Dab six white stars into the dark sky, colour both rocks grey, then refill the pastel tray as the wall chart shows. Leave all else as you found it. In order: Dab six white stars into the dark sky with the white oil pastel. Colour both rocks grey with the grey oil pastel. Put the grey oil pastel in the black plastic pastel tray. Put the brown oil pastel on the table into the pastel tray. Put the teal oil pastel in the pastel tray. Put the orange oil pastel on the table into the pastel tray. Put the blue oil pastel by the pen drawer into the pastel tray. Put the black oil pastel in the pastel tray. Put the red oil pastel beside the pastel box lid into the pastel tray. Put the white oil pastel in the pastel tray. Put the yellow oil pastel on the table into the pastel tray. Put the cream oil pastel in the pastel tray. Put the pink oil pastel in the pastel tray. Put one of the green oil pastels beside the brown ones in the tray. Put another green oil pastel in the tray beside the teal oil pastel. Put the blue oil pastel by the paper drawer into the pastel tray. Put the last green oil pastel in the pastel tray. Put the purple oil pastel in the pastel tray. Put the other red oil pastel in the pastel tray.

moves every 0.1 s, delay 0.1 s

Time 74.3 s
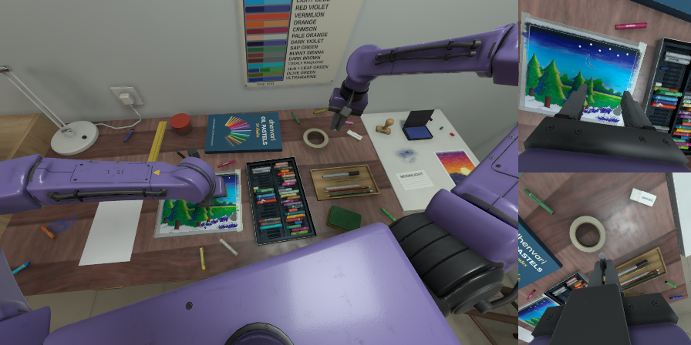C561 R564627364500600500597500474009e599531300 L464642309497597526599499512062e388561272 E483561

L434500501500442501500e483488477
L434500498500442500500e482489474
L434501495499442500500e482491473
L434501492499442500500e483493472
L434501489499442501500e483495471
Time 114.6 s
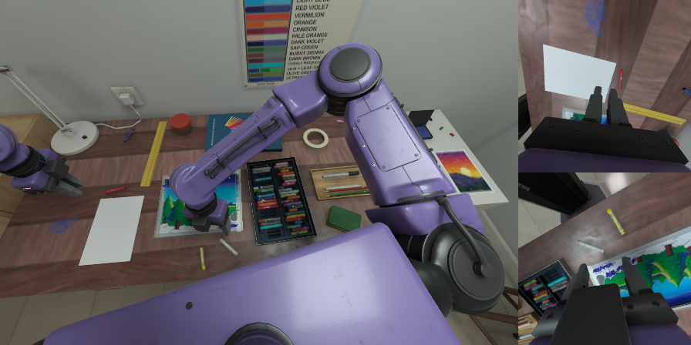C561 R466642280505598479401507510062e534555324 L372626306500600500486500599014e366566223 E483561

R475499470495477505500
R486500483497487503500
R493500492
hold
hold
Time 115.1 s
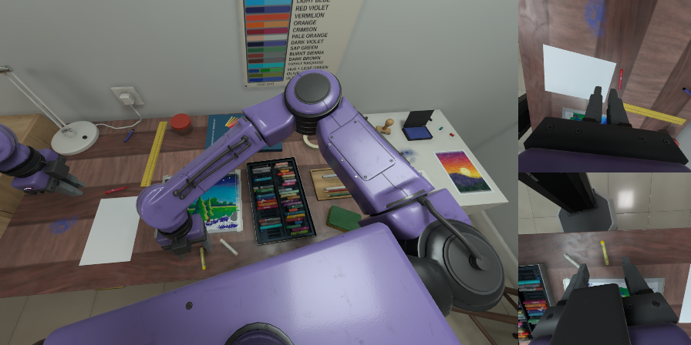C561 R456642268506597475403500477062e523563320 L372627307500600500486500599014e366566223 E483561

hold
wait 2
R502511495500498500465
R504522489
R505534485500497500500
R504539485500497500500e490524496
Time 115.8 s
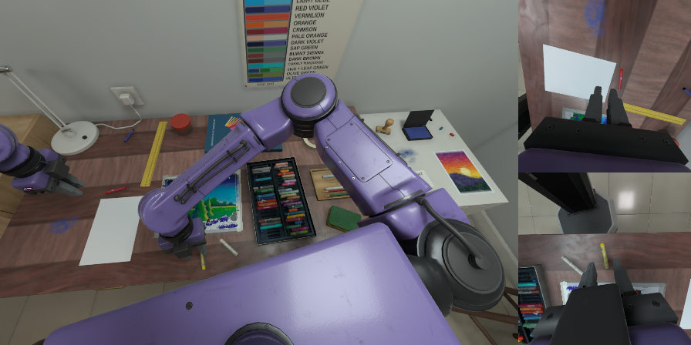C561 R456646266506597475403500475027e522564320 L372627306500600500486500599014e366566223 E483561

R503536490
R502529494
R502518498
R501509499500500500480
hold
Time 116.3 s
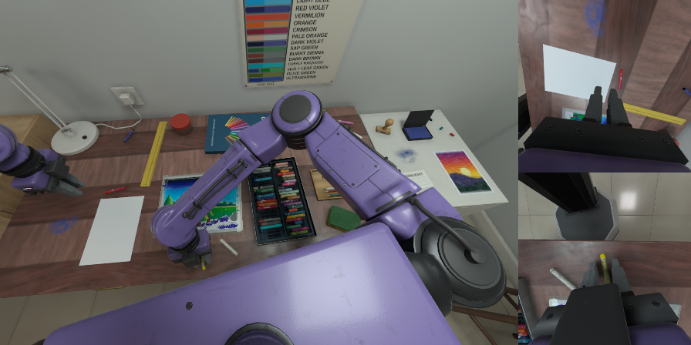C561 R458658263507597475404500473027e519571318 L372627306500600500486500599014e366566223 E483561

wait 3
R500500500500500500497
hold
hold
R500487501
R502473503500502500500
R510458515500511501500e526471513
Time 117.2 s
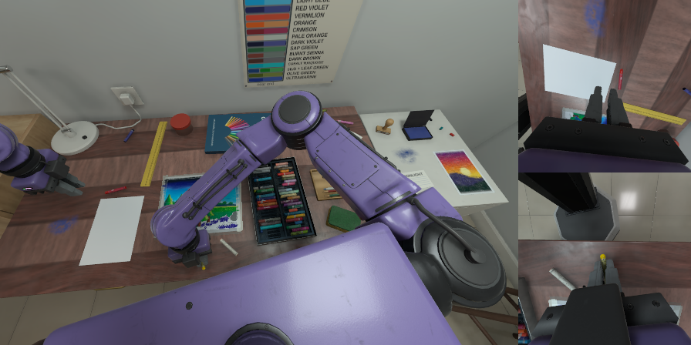C561 R458658263507597475404500473009e518572318 L372627306500600500486500599014e366566223 E483561

R521452529500523500500e545463519
R533461548500538500500e567465524
R543476562500549500500
R549490572499555500500
R552497575499558500500e593478507
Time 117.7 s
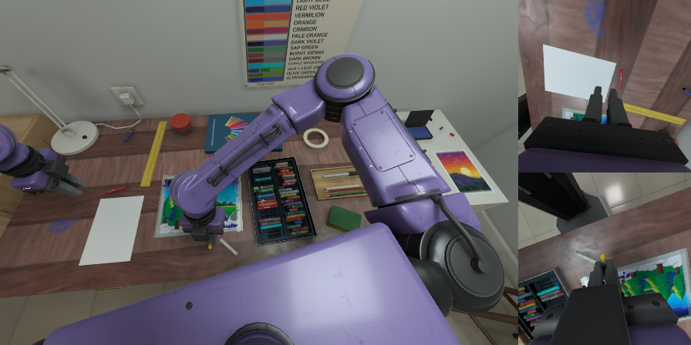C561 R466642275498597475400500506009e536559325 L372626307500600500486500599014e366566223 E483561

R553499577499559500500e591483498
R553500577500559499500e586488491
R554500578500559499500
R553503577500558499500
R549511570500553500500
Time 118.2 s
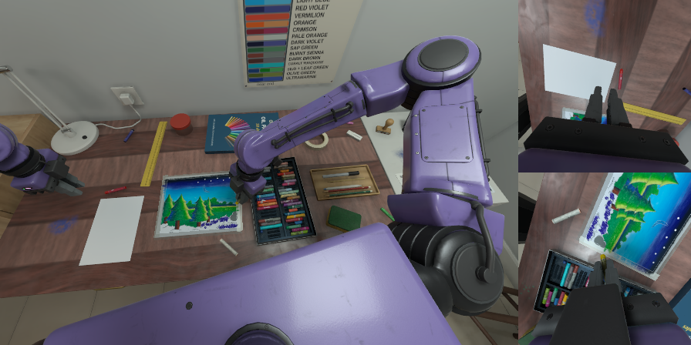C561 R488642308479597485440500580009e572552325 L372626306500600500486500599014e366566223 E483561

R541520559500545500500
R529526540500531499500e521511494
R516529523500518499500
R507527509
R502522503
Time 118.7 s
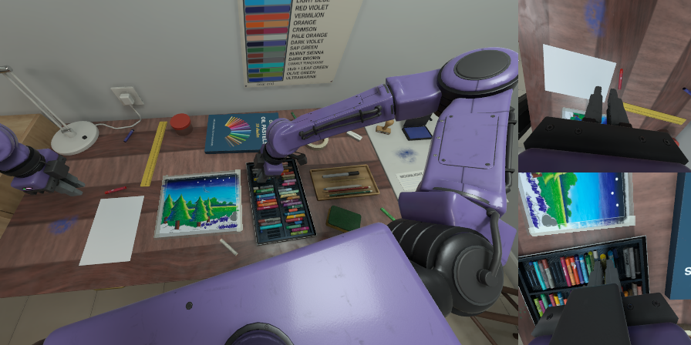C561 R501650327474597496485500599009e587554320 L372626306500600500486500599014e366566223 E483561

R501514501
R501508500
hold
hold
hold
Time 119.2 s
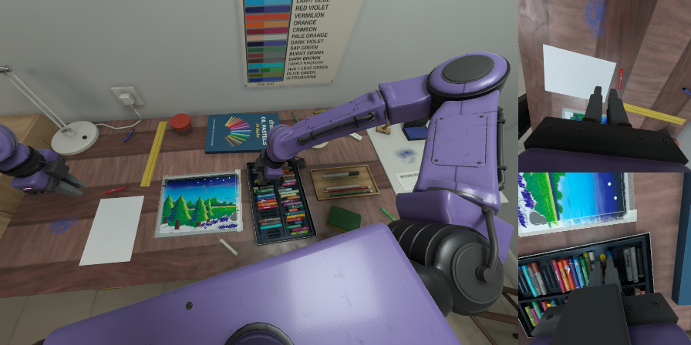C561 R501654327474597496486500599009e586556322 L372627306500600500486500599014e366566223 E483561

hold
hold
R500500500500500500505
hold
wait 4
R500488500
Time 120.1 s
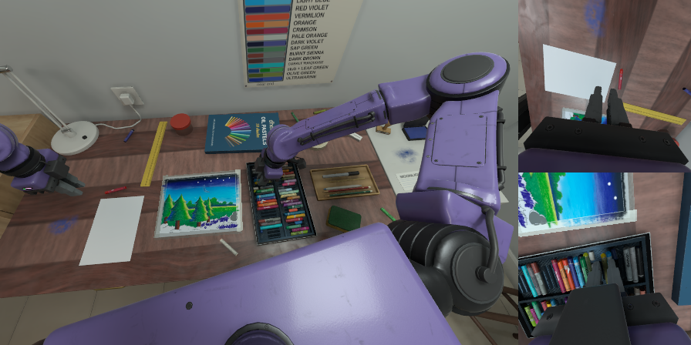C561 R501655327474597496486500599014e586556322 L372627306500600500486500599014e366566223 E483561

R499477498500497500500
R495465489501486499500
R489463477501473497540e495485498
R484472466502460495540e482490505
R480484460502452495540
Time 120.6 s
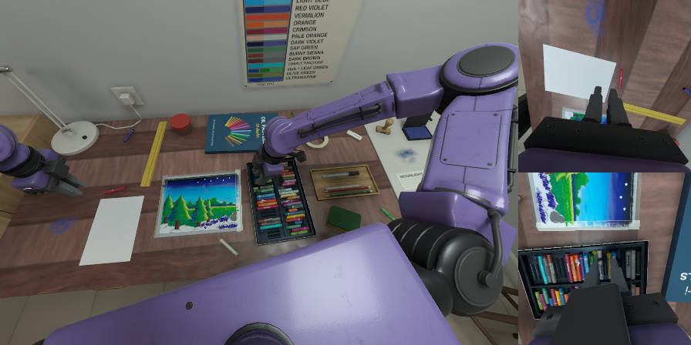C561 R499644324477597494470499596037e586552320 L372626306500600500486500599014e366566223 E483561

R479495457503448495500
R479499457503446495500
R479500457504446496500e455503512
R479500457505446497500e454505510
R478500457506446498500e453505508
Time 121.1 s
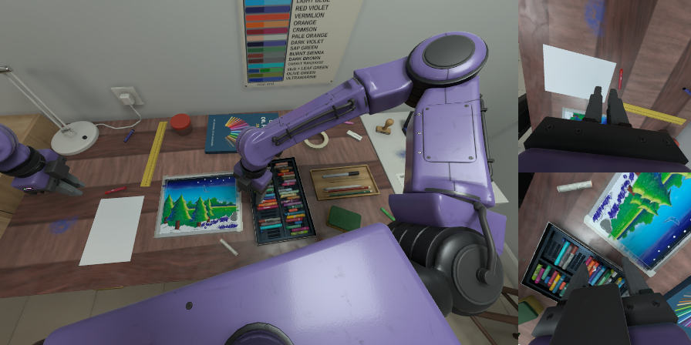C561 R491642307491599487415500553062e572550324 L372627306500600500486500599014e366566223 E483561

R478500458506446499500e451504505
R477500458506446499500e450504503
R477500459506446500500e451506500
R477500459506446501500e452508498
R477500460505447502500e453509495
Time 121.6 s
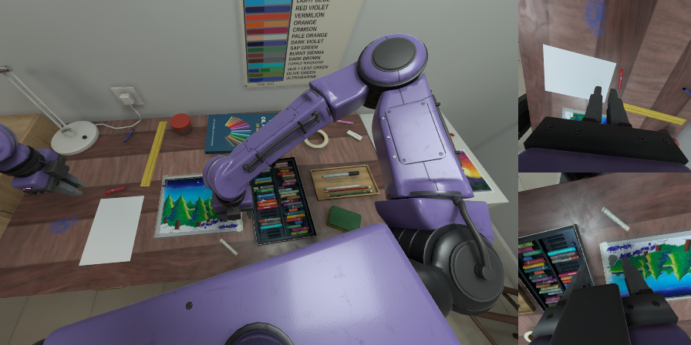C561 R482642291502600493402500481062e553552327 L372626306500600500486500599014e366566223 E483561

R478500462504451503500e458509494
R480500467504457503500e464511494
R485500474503467503500e474509495
R489500482502477502500
R494500490501487502500
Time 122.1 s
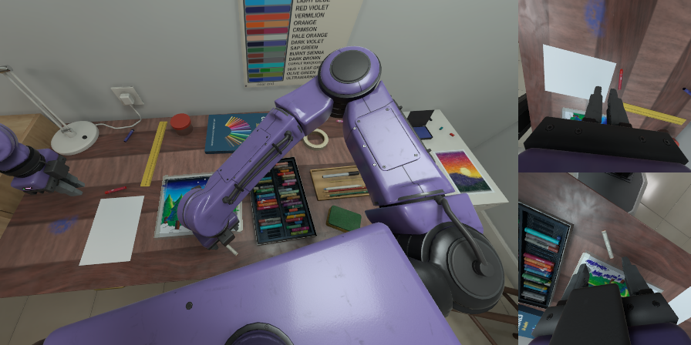C561 R474642277501600500430501428062e537556325 L372627307500600500486500599014e366566223 E483561

R497500495500493501500
hold
hold
hold
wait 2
R504511497500500500465
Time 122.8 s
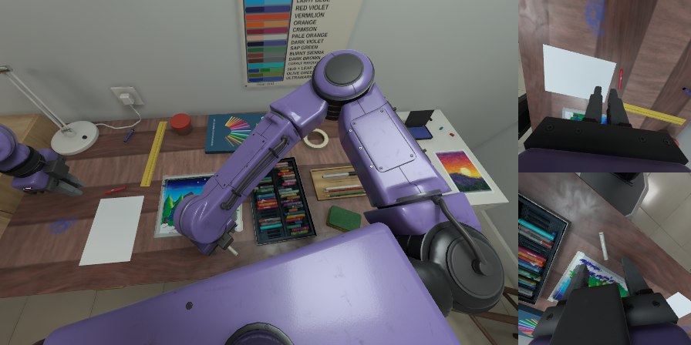C561 R473642275500600500437500422062e534557324 L372626306500600500486500599014e366566223 E483561

R507522494
R509535491500499500500e491521500
R508540491e490526500
R506537494 Le500501501
R503529497
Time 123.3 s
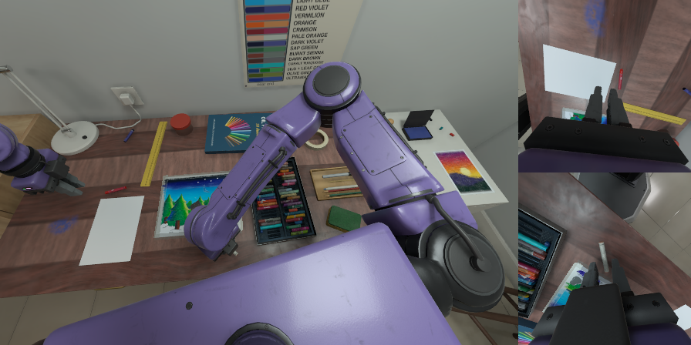C561 R475653273500600500438500422027e532562324 L372627307500600500486500599014e366566223 E483561

R502518499
R501509500500499500480
hold
R500500500
hold
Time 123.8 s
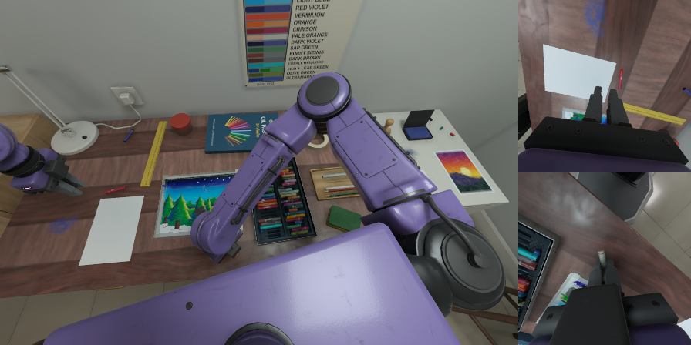C561 R476658273500600500438500421009e531566324 L372626306500600500486500599014e366566223 E483561

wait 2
R500488500
R502476502500499500500
R510459510500493500500e524474505
R522452521500484500500e543472508
R538459536500472500500e570482513
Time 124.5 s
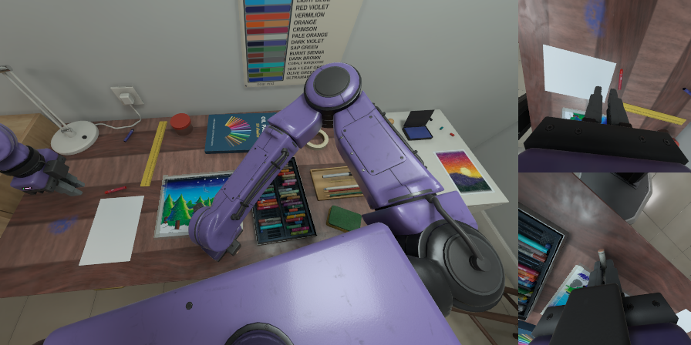C561 R478651274500600500441500419009e533562325 L372626307500600500486500599014e366566223 E483561

R552474548500461500500e589496511
R561490556500455500500e600509504
R563501557500453499500e601518495
R555513550500459499500
R544524539500467499500
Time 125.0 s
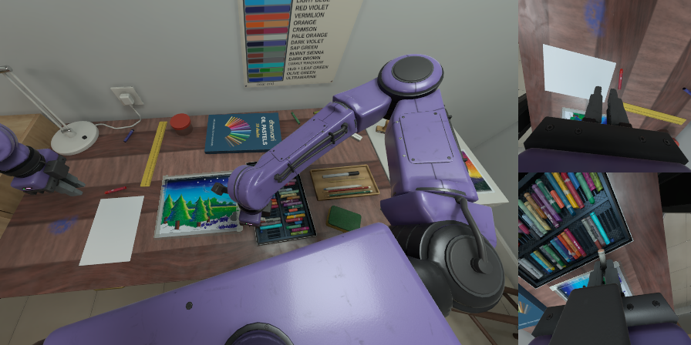C561 R497642293499600500490500401009e566560328 L372626306500600500486500599014e366566222 E483561

R529529525500479499500
R516529513
R506525505
R502521501
R500514500501499500500
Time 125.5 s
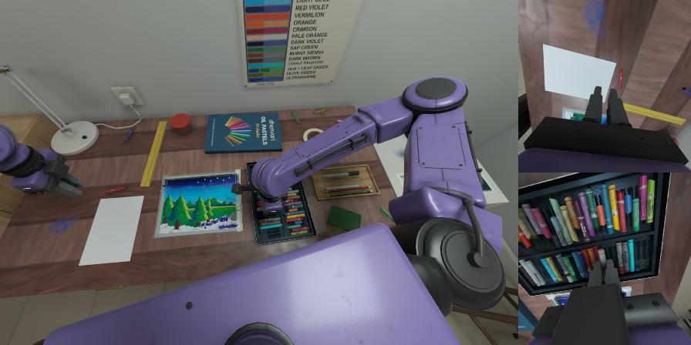C561 R507653301500600500514500401009e582568324 L372626306500600500486500599014e366566223 E483561

hold
hold
hold
hold
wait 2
R500500500500500500505
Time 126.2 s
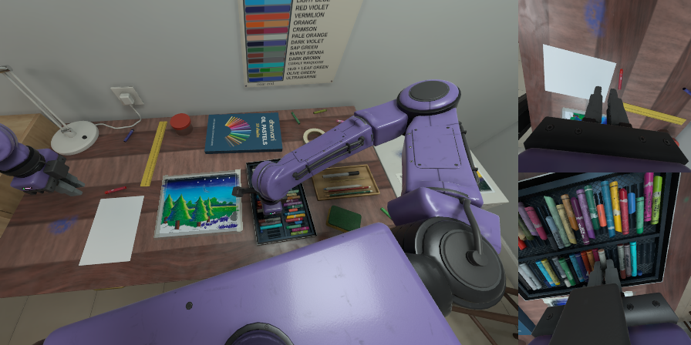C561 R507655301500600500514500401009e581570325 L372626306500600500486500599014e366566223 E483561

hold
hold
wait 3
R501487500500501500500e505496498
R503475503500503500500
R513463515500515500500
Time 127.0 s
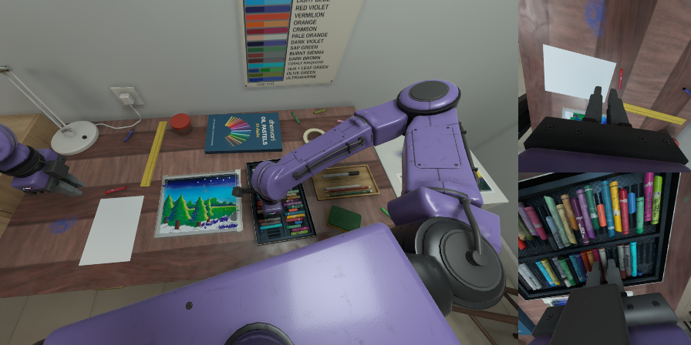C561 R507655301500600500514500401014e582570325 L372626306500600500486500599014e366566223 E483561

R525461528500529500540
R538470543500543500540
R546483551499551500540e555493465
R550494555499556500500e552503463
R551499557499558500500e545508464
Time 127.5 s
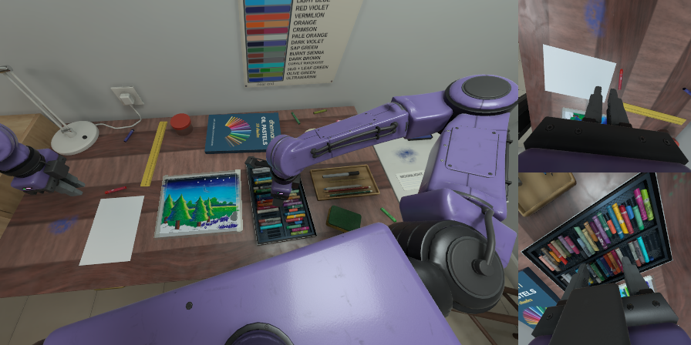C561 R516642312499600501476500403062e597563317 L372627307500600500486500599014e366566223 E483561

R552501558500559499500
R552500558500559499500
R552500558500559499500
R553500558500559499500
R553501558500559499500
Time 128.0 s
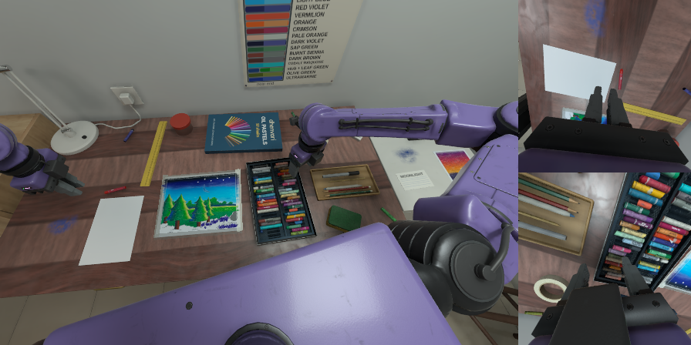C561 R536641335499600500414499449062e611565304 L372626306500600500486500599014e366566223 E483561

R553501558500559499500
R552501558500559499500
R552500558501558499500e500502501
R552500558501558499500
R553500558501558499500
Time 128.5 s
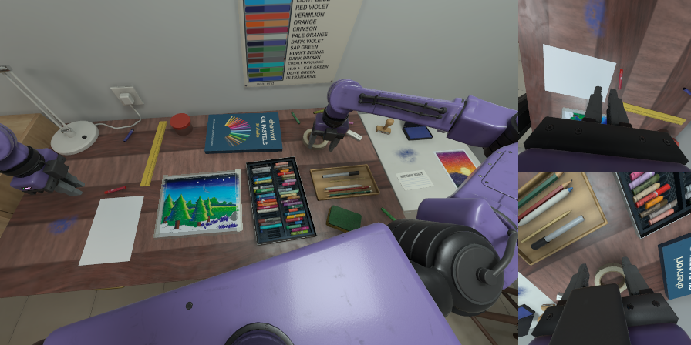C561 R556642357499600499403499526062e614565301 L372626306500600500486500599014e366566223 E483561

R553501558500559500500
R552500559500559500500
R552500559500559499500
R551500558501558499500
R548500554501554499500
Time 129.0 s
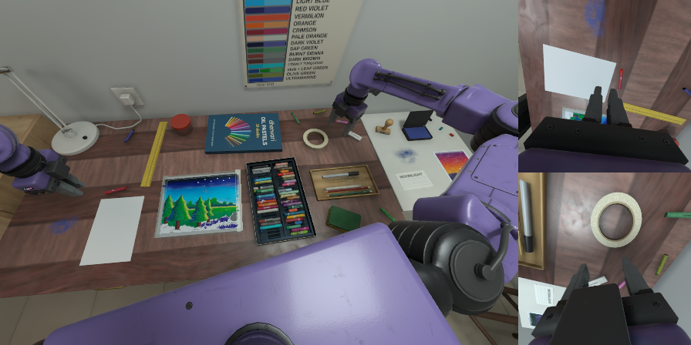C561 R574642378499600499444500583062e609565306 L372627306500600500486500599014e366566223 E483561

R543500548501549499500
R533500538501538499500
R523500527501527499500
R513500516501516499500
R507500508
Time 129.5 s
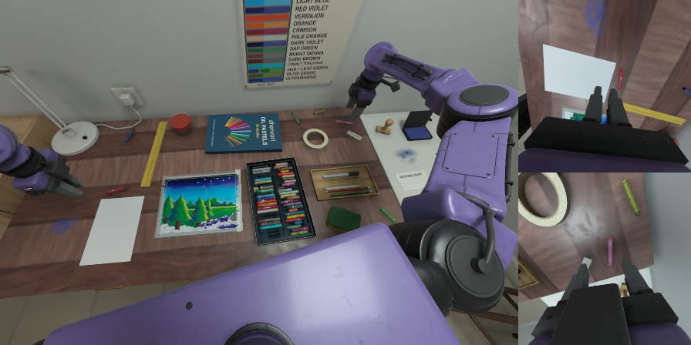C561 R592643398499600499511501599062e597566317 L372627306500600500486500599014e366566222 E483561

hold
hold
hold
hold
hold
R498511500500501500465
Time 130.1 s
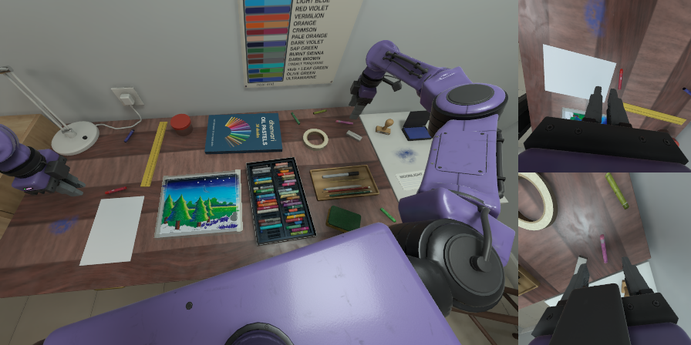C561 R594643400500600500518500598062e595567318 L372627306500600500486500599014e366566223 E483561

R496523501500503500500e495514504
R494536501500504500500
R494542502500504500500
R496537501
R498529501
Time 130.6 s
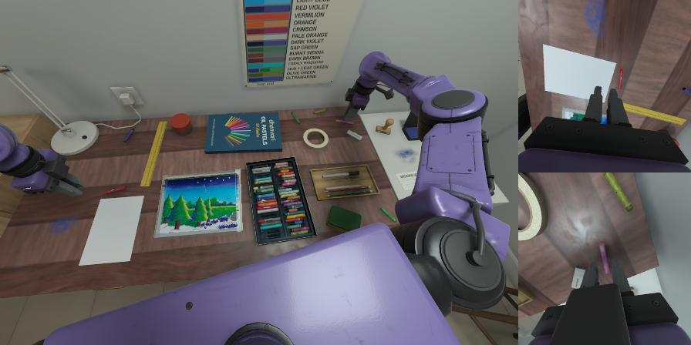C561 R592653400500600500522500598027e592571320 L372626306500600500486500599014e366566223 E483561

R499517500
R500508500500500500480
hold
hold
hold
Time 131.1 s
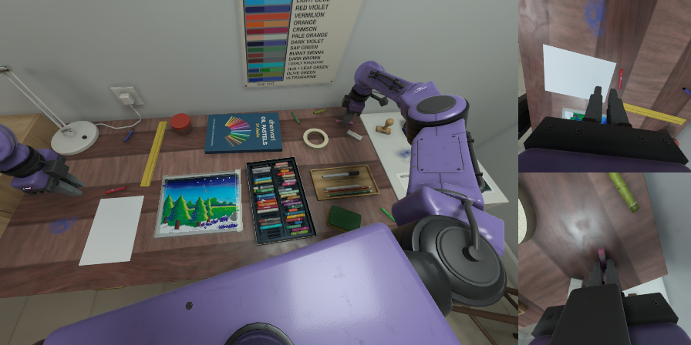C561 R592658400500600500523500597009e590576321 L372626306500600500486500599014e366566223 E483561

hold
R500500500500500500497
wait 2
R500489500
R498476498
R489459492501499500500
R476450482500497500500
R458458469500495500500e533467476
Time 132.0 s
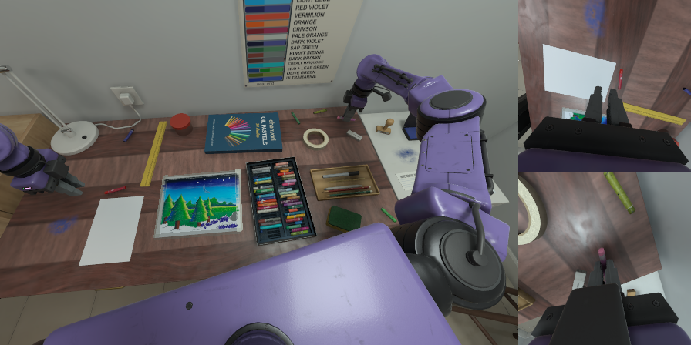C561 R590651399500600500522500598009e592572320 L372626306500600500486500599014e366566222 E483561

R443473458500493500500e530477477
R434489452500492500500
R429496449499491500500
R428499448499491500500
R427499447499492500500
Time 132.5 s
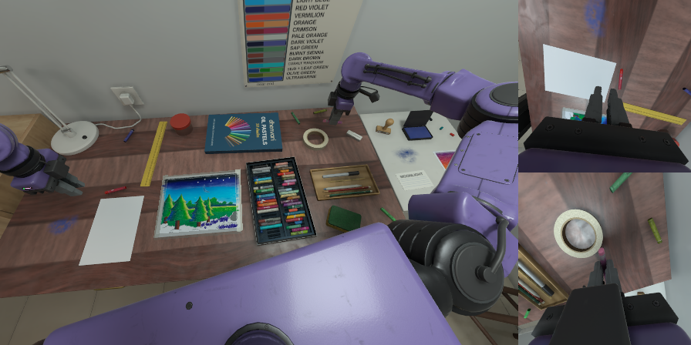C561 R571642385500600501514499599009e603562312 L372626306500600500486500599014e366566223 E483561

R427500447499492501500e496493502
R427500447499492501500
R428501447499491501500
R428500448499491500500
R427500448499491500500e470487518
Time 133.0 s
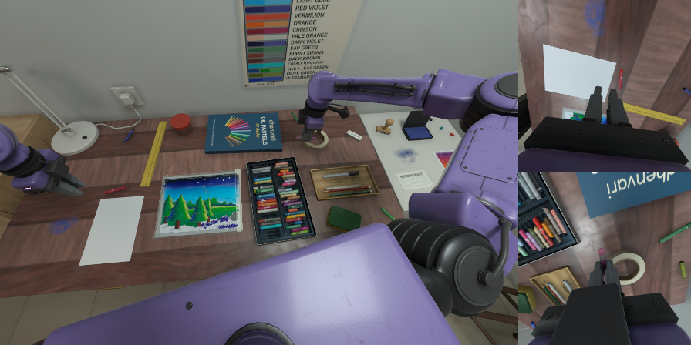C561 R540642363500600501501499600009e601558312 L372626306500600500486500599014e366566223 E483561

R427500448499491500500e464488520
R427502447499492501500e458491521
R430504449499492501500e452492521
R440514455500493501500e452499520
R452524464500494501500
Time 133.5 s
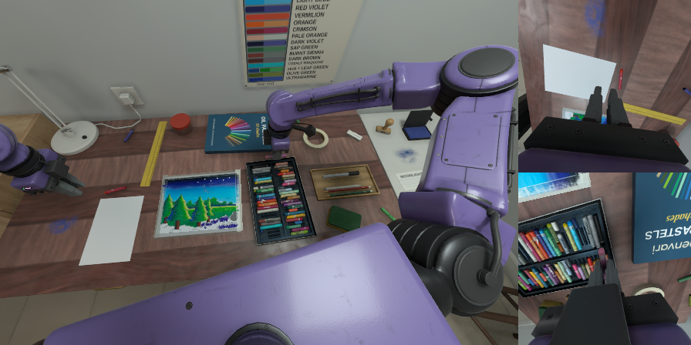C561 R512642343500600500490500600009e587553320 L372626306500600500486500599014e366566223 E483561

R470529477
R484529488
R494525496
R498520498
R499513499
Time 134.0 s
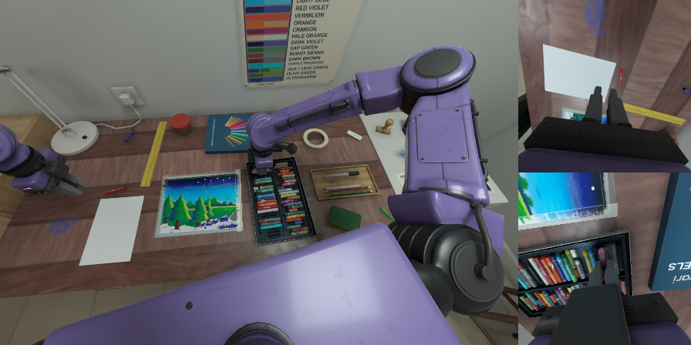C561 R502652336500600500486500599009e574556325 L372627306500600500486500599014e366566223 E483561

hold
R500503500
hold
hold
hold
hold
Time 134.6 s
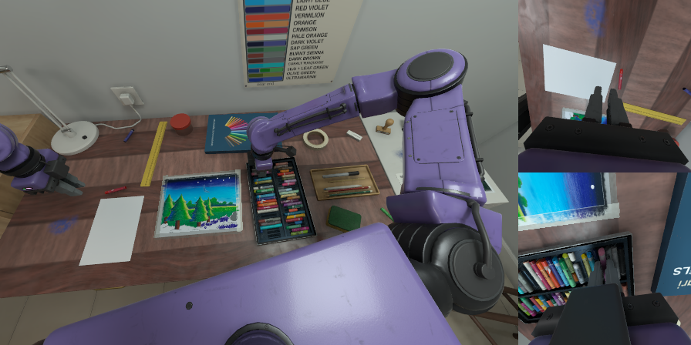C561 R502655336500600500486499599009e573557326 L372627306500600500486500599014e366566223 E483561

R500500500500500500505
hold
hold
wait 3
R500489500
R502477503500501500500e508491496
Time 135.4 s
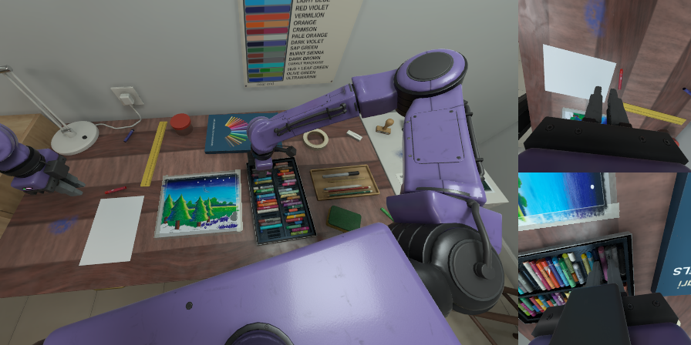C561 R502655336500600500486500599014e573557326 L372627306500600500486500599014e366566223 E483561

R509464515500509501500e520485491
R519460530499518503540e528487488
R530469548500529506540e534492486
R538482561500536507531e536500486
R543493569501540508500e531506488
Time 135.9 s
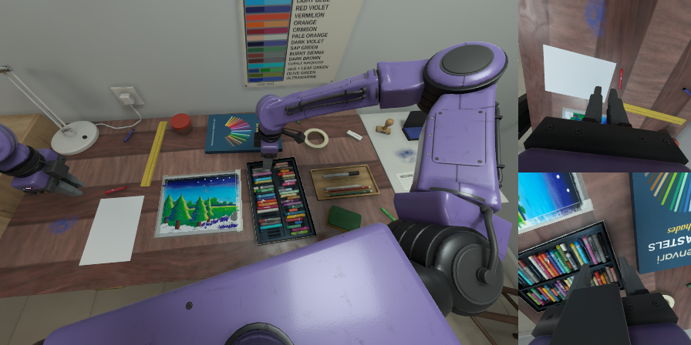C561 R507643346496600501506500600063e581553323 L372626307500600500486500599014e366566223 E483561

R545498572502542508500e526509490
R545499573503543508500e520508492
R546499574505543507500e513507495
R546499574506543506500e507507498
R546500574506542506500
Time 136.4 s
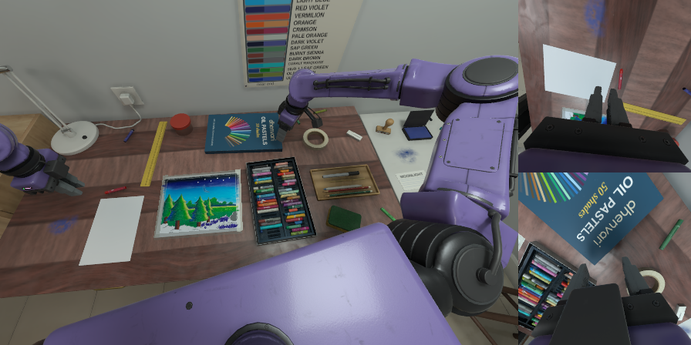C561 R525642374487599509559500580062e591556319 L372626307500600500486500599014e366566223 E483561

R544500568506539505500
R539500560506534504500
R530499546506527502500
R520499532505519501500
R511499519
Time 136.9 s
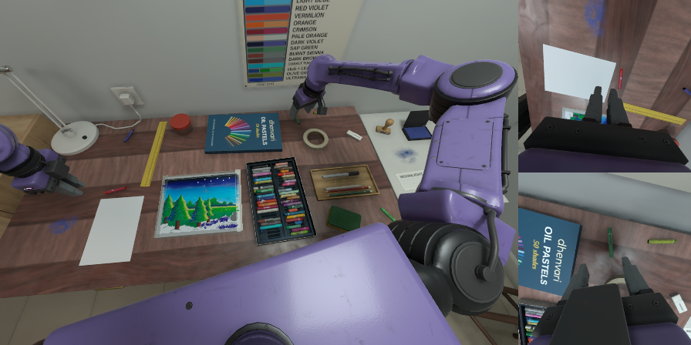C561 R539642396488597520589501546062e589558320 L372627306500600500486500599014e366566223 E483561

R505500509502505500500
hold
hold
hold
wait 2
R496510507500500500464
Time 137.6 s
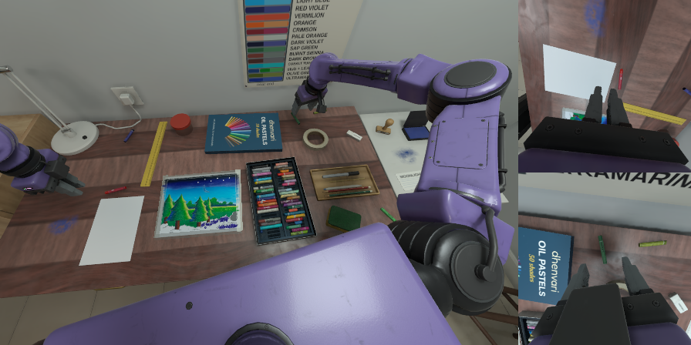C561 R542642401490597524593500537062e588558321 L372627306500600500486500599014e366566223 E483561

R493521514
R490534519
R490540519e473530514
R492538514
R496530508
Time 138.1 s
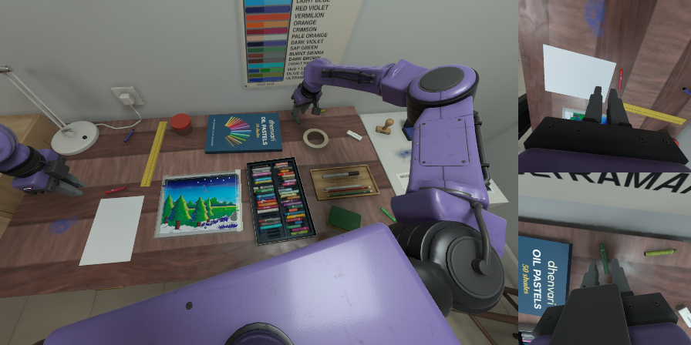C561 R540650406490597524593500537026e581564324 L372627306500600500486500599014e366566223 E483561

R499519503
R500509500500501500481
hold
hold
hold
